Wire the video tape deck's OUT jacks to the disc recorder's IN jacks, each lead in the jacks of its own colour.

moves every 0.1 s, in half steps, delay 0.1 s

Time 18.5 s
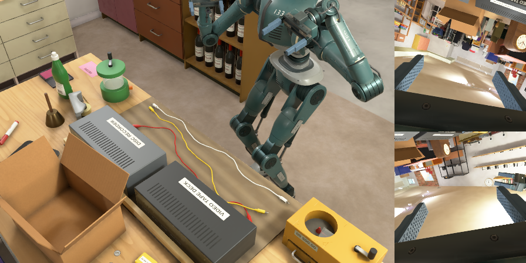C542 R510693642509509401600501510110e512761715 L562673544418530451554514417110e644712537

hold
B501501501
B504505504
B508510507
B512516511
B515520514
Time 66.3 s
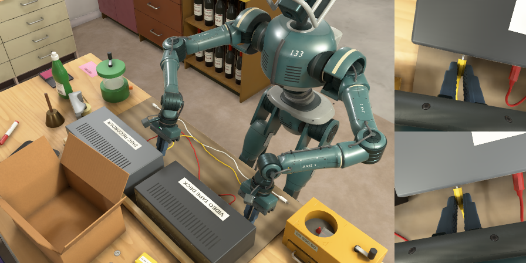C542 R464769515476594477431500573011e476713602 L538771439477595478433500574011e624713466

R487506488
R485506486497500503500
hold
hold
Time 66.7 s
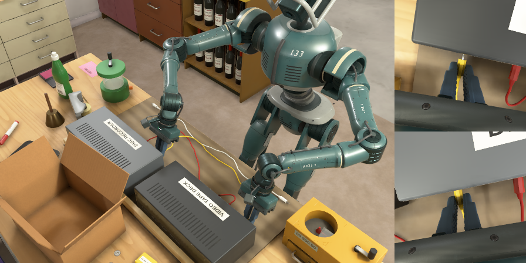C542 R463769515476594477432500573011e476713602 L538771439476595478433500574011e624713466

L497502497
hold
hold
R491504492497500500500
R497502497500500497500
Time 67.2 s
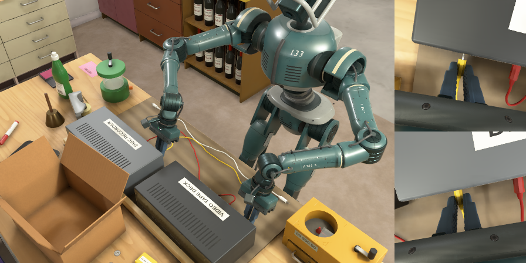C542 R463769515476594477432500573011e476713602 L538771439476595478433500574011e624713466

R500500500501500499500
R503500500501500499513
R501500499500500500500
R499502499497500503500
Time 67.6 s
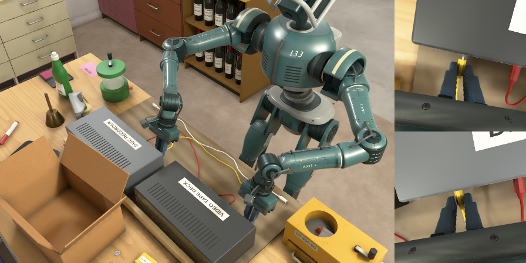C542 R464769515477595478432500573023e476713602 L538771439477595479433500574011e624712466

hold
R500498500
R503480503
R507458504
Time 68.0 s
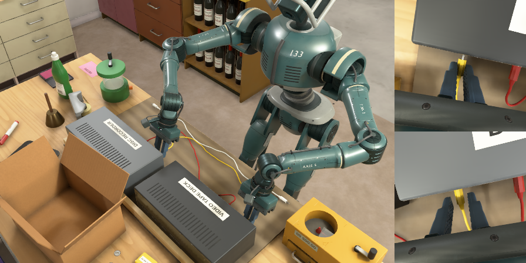C542 R464766515476594477432500573024e476712603 L538771439477595479433500574011e624712466

R514430502499496501500
R522410493497490503500
R534420466496486502500
R549440436494482503476
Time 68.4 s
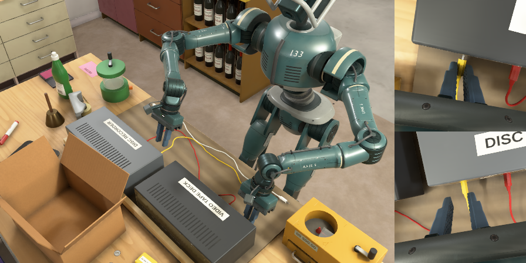C542 R469750512476593473427501569024e476705602 L538771439477595479433500574011e624712466

R555464417495482506500
R555478409493482505500
R553490407493482505500
R552496406493482505500
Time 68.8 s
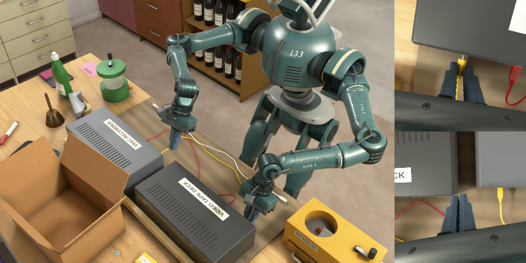C542 R481745493477591466418501558000e483702586 L538771439477595479433500574011e624712466

R552500406493482505500
R554502403492482503500
R554506403493482505500
R552510409493482505500
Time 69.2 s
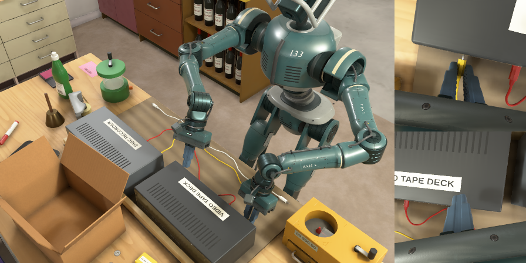C542 R493745472479589458411501546000e497702570 L538771439477595479433500574011e624712466

R541522426493486505500
R528536447494492503500
R515546473497496500500
R507548493
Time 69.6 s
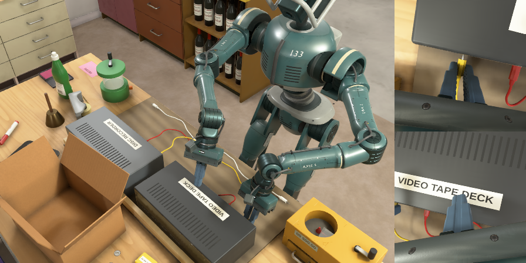C542 R500751460481587454408500539000e509706561 L538771439476595479433500574011e624712466

R500536503
R500534503
L493504493
R500536503504500498500 L488504489499500501500e494496500
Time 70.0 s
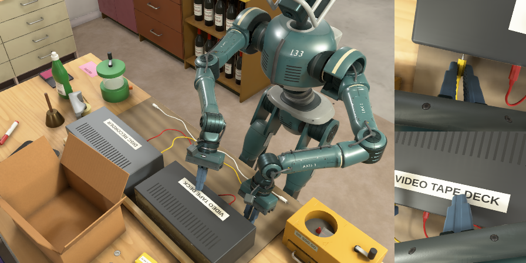C542 R500753460480585452408500539000e507707561 L538771439476595478433500574011e624713466

L485504486497500503500e494498500
L485504486e492502500
L484506485499500504500e494500500
L482506484
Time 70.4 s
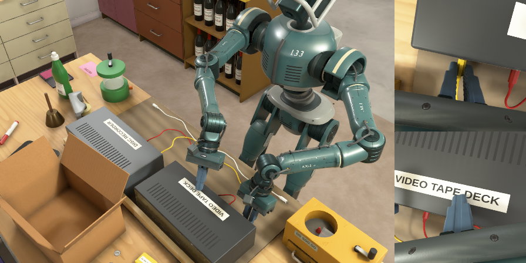C542 R500753460479585451408500539000e507708562 L537771438475594478432500574011e622712466

L485506486497500503500
L485506486
hold
hold
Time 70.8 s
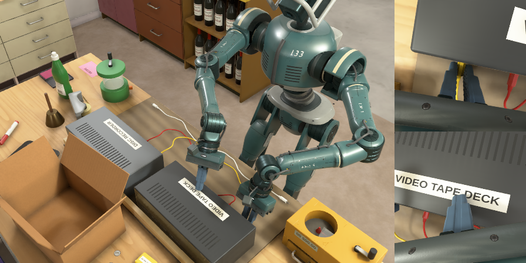C542 R500753460479585451408500539000e507708562 L536771437476594477432500574011e622712466

hold
R501518501504500498500 L493502493500502500500
R500504500500500500500 L499500499503504497500
R500500500 L500500500
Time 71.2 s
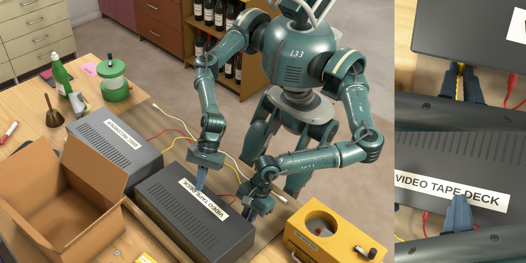C542 R500753460479584451408500539000e506707562 L536771437477595479433500575011e622712466

R500500500501500499524 L500500503501500499513
L500500503499498501500
L500502500497498503500
hold
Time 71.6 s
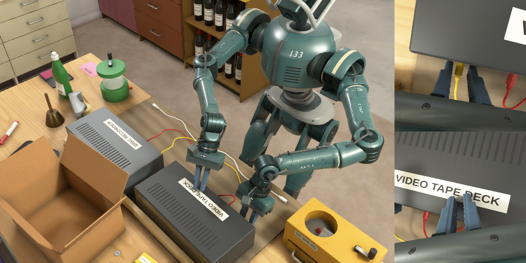C542 R500753460479585451408500539024e506707562 L536771437476595478433500574024e622712466

R499498501500502500500 L500502500500498500500
R502482504499510499500 L501494501500492500500
R503466514500518497500 L504486504500486500500
R495462544500528497500 L507476507500478500500
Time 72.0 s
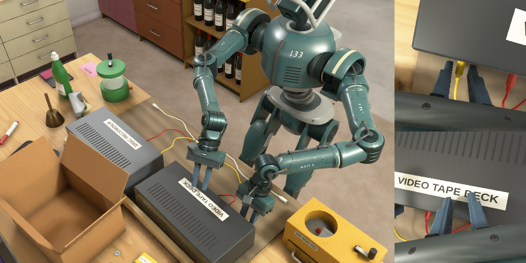C542 R501749462477585453411501545024e506705562 L536770438477594477429500570024e622711466

R480466574501536496500 L510470510500472500500
R471480590500536494500 L510470512500472500500
R470492595500536494500 L515472514500472500500
R468498596503538494500 L519476518503470500500
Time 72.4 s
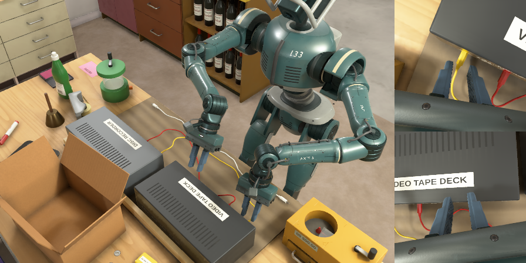C542 R495744480468586460426504567024e492700574 L539763440482594472415500553024e623709465

R467500597503538494500 L523482522503470500500
R467504595503538494500 L524488525501472499500
R465504596503538494500 L522492526500472500500
R465504596503538494500 L522494526500470500500
